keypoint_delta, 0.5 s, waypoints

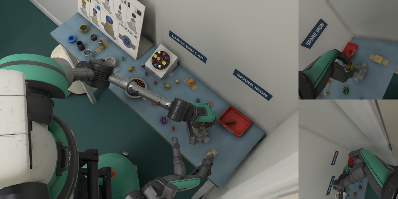R 95 788 204, 24 22 95, 84 44 -32, 96, tips 15 -12 123, 21 106 124, 4 106 125, -13 107 122, -28 104 102. L 169 1059 371, 0 100 1, -96 0 -27, 19, tips 15 -29 124, 24 -62 125, 7 -62 125, -10 -40 59, -21 -39 54. Base. Camera 1166, -3 91 41, 100 3 0

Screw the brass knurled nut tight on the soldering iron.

R500501499500499501500499500 L499500500522501527480501469t501490497i499505498m500505498r500499497l500499498 B500500500
